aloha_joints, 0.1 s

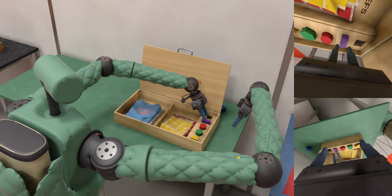R joints 109 72 -107 94 114 -84 -72, 751 -543 212, -1 34 -94, -100 -3 0, 100. L joints 93 1 -101 71 107 -51 -23, 833 -344 100, 2 -50 -87, 100 4 0, 26. Torso joints 602. Base. Camera -533 -788 1172, 70 44 -56, 52 -85 0
[1.618, 0.017, -1.767, 1.246, 1.871, -0.899, -0.397, 0.24, 1.904, 1.262, -1.866, 1.635, 1.992, -1.468, -1.263, 0.91, 0.602, 0.000, 0.000, 0.000]

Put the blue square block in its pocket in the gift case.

[1.632, 0.031, -1.751, 1.260, 1.876, -0.920, -0.393, 0.24, 1.904, 1.262, -1.865, 1.634, 1.992, -1.469, -1.263, 0.91, 0.601, 0.000, 0.000, 0.000]
